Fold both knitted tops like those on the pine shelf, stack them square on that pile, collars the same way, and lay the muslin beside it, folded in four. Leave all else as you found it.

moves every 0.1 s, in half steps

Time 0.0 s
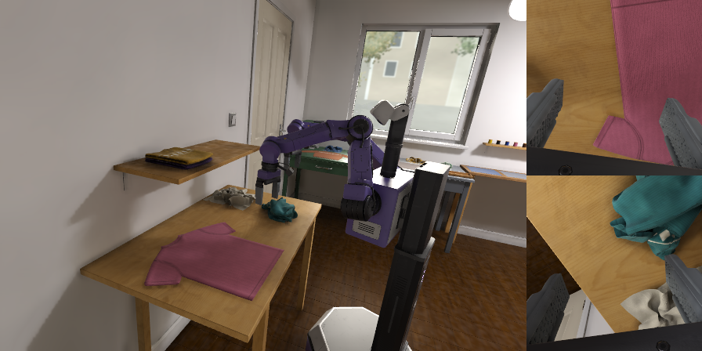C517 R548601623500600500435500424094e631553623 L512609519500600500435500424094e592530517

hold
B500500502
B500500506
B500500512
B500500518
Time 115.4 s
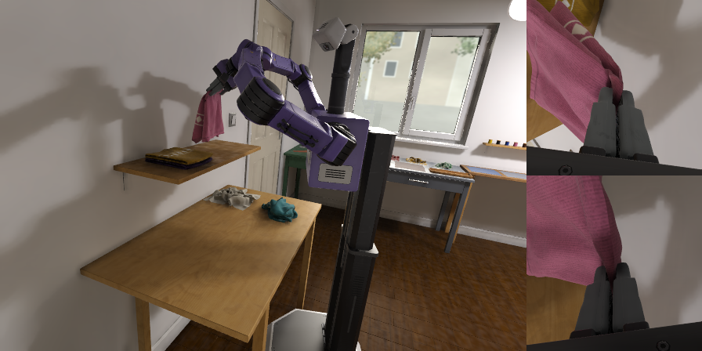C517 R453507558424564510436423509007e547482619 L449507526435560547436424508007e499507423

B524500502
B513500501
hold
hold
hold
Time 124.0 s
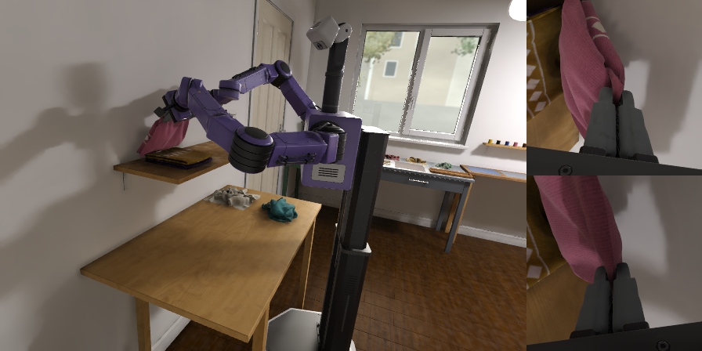C517 R426533539421552533452414520007e517482587 L414533509441547565453414520007e495535410

R545538482503500505500 L545538482502500504500
R544536480501500506500 L544538480503500505500
R540538482501500506500 L538540483501500506500
R536540487503500505500 L536542487501500506500
R532544488503502505500 L533542490503500505500
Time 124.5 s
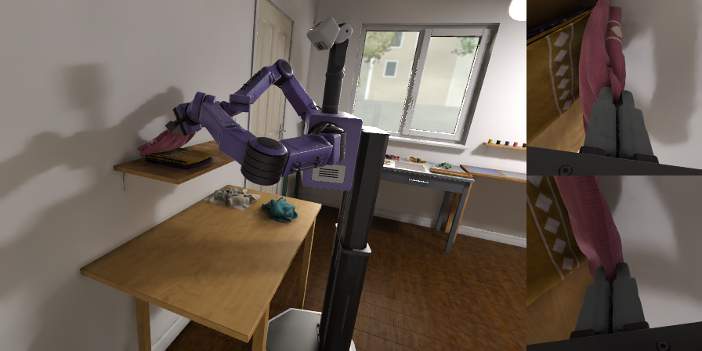C517 R435542535419547533456412518007e518482584 L423542505439544566457412518007e503538402

R532544488503500505500 L532544488503500505500
R531546487503500505500 L530544487503500505500
R530544487504500507500 L530546487503502505500
R524544490 L525544492503502505500
R519540493501500506500 L521540492501500506500
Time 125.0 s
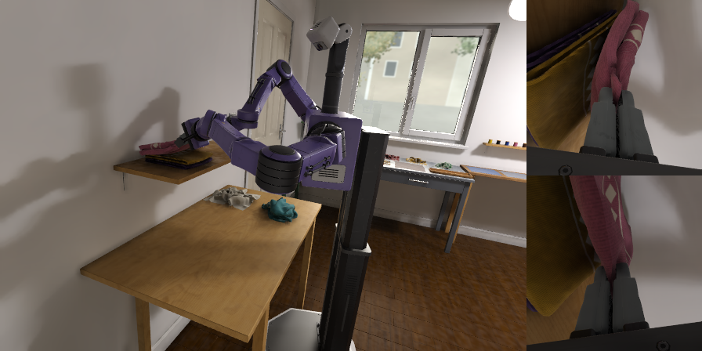C517 R442552532416543535460410516007e516483578 L430552502437539567461410516007e511541396

R515536495501500506500 L515538495501500506500
R513534496503500505500 L512534496503500505500
R510530497 L510530497
R508528498502500504500 L507526496502500504500
R506524499 L505524497
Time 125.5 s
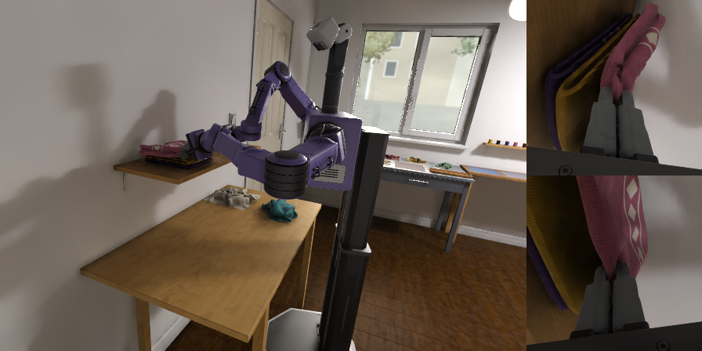C517 R445559531415540535463408515007e514485573 L432559501436536567464408515007e514543394

R505522497502500504500 L504522500502500504500
L504514500
R502506499
hold
hold
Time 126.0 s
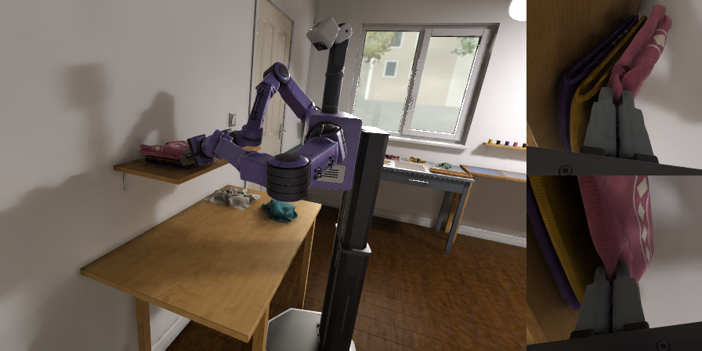C517 R445563531415538536465407514007e514486570 L433562501435535568465407514007e515544394

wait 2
R504500498 L504500498
R510498497 L507498496
R513498496 L513498494
R513498496 L513498496
R513500494 L513498496
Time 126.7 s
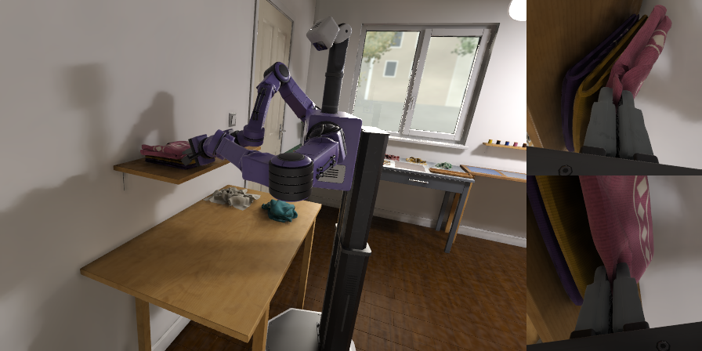C517 R447562530415538536465407514007e514486570 L435562500435535568465407514007e517543393

R513500494 L512500496
L509500496
R504498500
hold
hold
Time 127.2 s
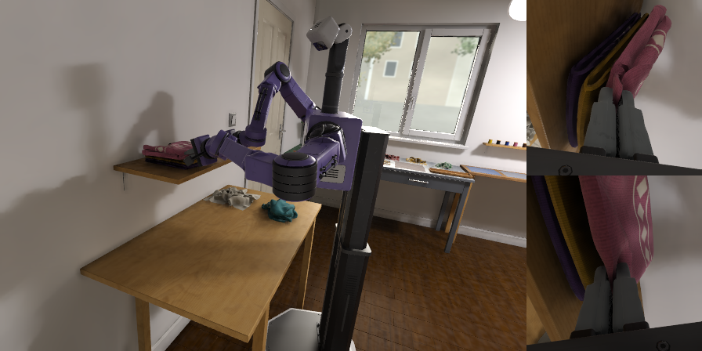C517 R449562529415538536465407514007e515485569 L437562499435535568465407514007e518543392

hold
R500498500500500500503 L501498502500500500503
R500496500500500500512 L501496502500500500512
L501494502
R500496500500500500509 L502498499500500500510
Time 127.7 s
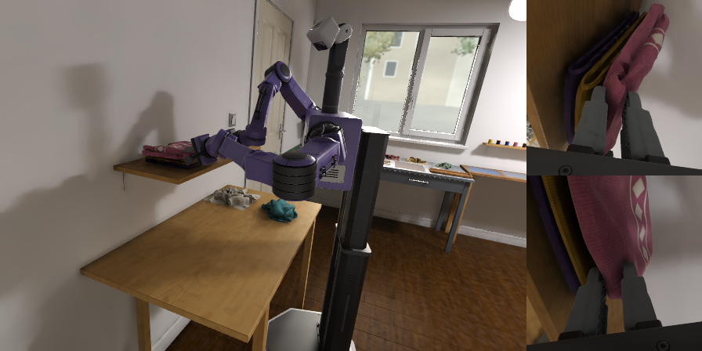C517 R449561529414538536465407514026e515485570 L436561499435534568466407514026e518543392

R500496500 L502496499
R502496499 L504500498499500498500
R507496496 L507500496
R517496494 L515498495
R528496488 L527498491
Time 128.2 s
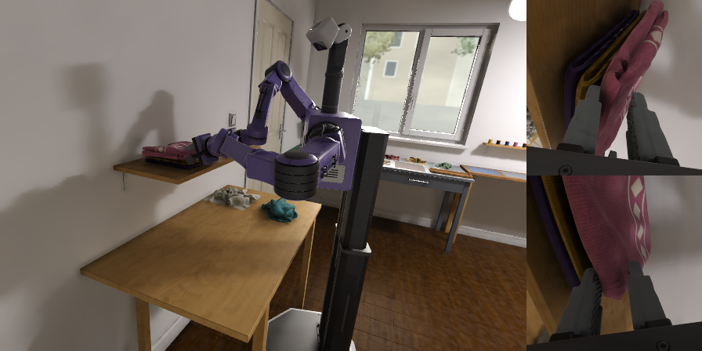C517 R451561529415538536465407514028e516484570 L438561499435535568465407514028e519542391

R535496485 L536496487
R541496484 L541496484
R543494483 L542494481
R543490483497500495500 L543488483497500495500
R543482483495500489500 L543482483495500489500
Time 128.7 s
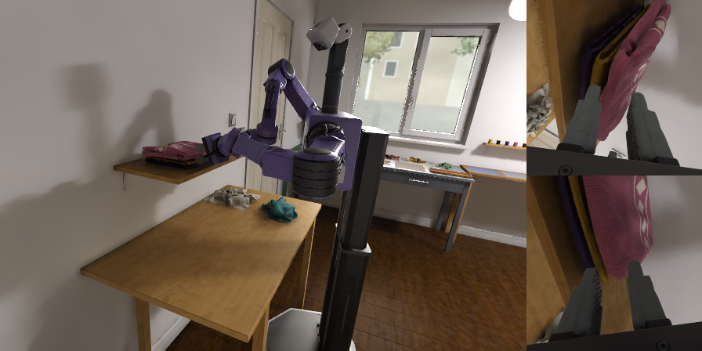C517 R460559525415540535463408515028e518482567 L448559495435536567464408515028e528539388

R543472483493500486500 L543472483493500486500
R542466486496500487500 L538468486495502485500
R529474490497500490500 L527474491
L512486496497502495500
hold
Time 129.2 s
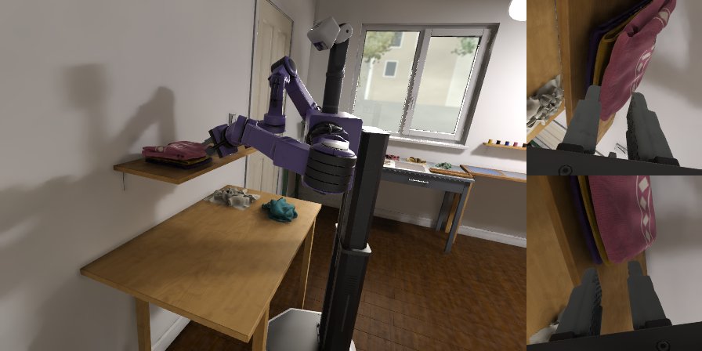C517 R467554522418547534456412517028e521479571 L454554492439544566456412518028e534536386

hold
hold
L500500500
hold
R502500499
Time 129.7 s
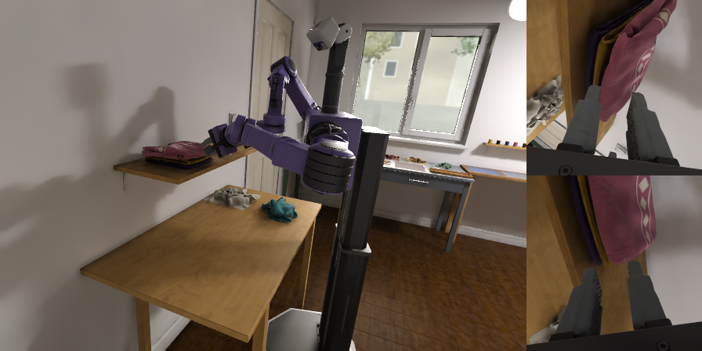C517 R467554522418547534456412517028e521479571 L454554492439544566456412519028e534536386

R502500499
hold
hold
hold
B499500499
B492500494
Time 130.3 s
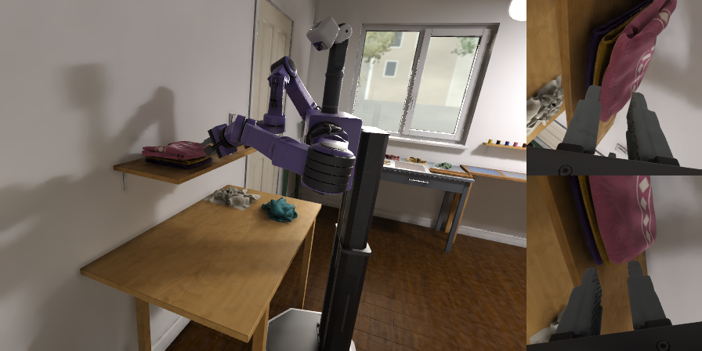C517 R467554522419547534456412517028e521479571 L454554492439544566456412519028e534536386

B479500484
B465501472
L513494503 B453502461
R514494502499502503500 B444502455
R508496503 L508496503 B438503453
